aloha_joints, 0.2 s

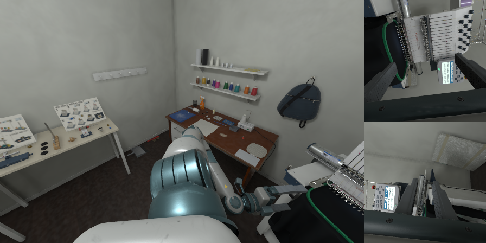R joints 27 50 -102 123 -71 -92 19, 457 -237 240, 100 0 -1, -1 0 -100, 32. L joints 21 66 -75 134 -59 -73 16, 532 326 351, 100 1 0, 0 0 100, 128. Torso joints 939. Base. Head 86 32. Camera 62 90 886, 6 85 -52, 100 -7 0
[0.366, 1.151, -1.301, 2.332, -1.022, -1.268, 0.281, 1.00, 0.464, 0.870, -1.788, 2.149, -1.245, -1.606, 0.333, 0.25, 0.939, 0.000, 0.000, 0.000, 1.499, 0.550]

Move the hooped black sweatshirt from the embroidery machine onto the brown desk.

[0.367, 1.148, -1.301, 2.333, -1.021, -1.270, 0.277, 1.00, 0.464, 0.872, -1.788, 2.148, -1.245, -1.605, 0.336, 0.25, 0.939, -0.023, 0.048, 0.083, 1.499, 0.550]
